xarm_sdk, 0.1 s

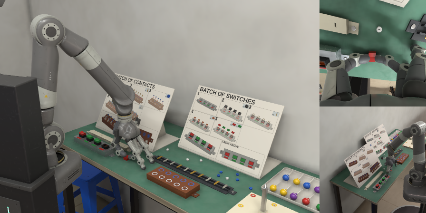R 313 -211 10, 0 -3 -100, -22 -98 3, 12, tips 0 -20 157, 30 107 170, 0 15 159, -30 107 170. Base. Camera -922 -872 760, 87 36 -35, 38 -93 -1
arm.set_servo_cartesian([313.4, -211.4, 9.5, 178.5, -0.1, -12.4])
arm.set_gripper_position(67)
arm.move_thumb(0.0, -20.0, 157.4)
arm.move_index(30.3, 107.4, 169.9)
arm.move_middle(0.0, 15.2, 159.4)
arm.move_ring(-30.3, 107.3, 169.8)
base.move(0.0, 0.0, 0.0)

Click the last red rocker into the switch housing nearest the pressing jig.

arm.set_servo_cartesian([313.4, -211.4, 13.4, 178.6, -0.1, -12.4])
arm.set_gripper_position(0)
arm.move_thumb(0.0, -17.3, 156.3)
arm.move_index(30.3, 101.9, 173.5)
arm.move_middle(0.0, 11.6, 158.2)
arm.move_ring(-30.3, 100.8, 173.4)
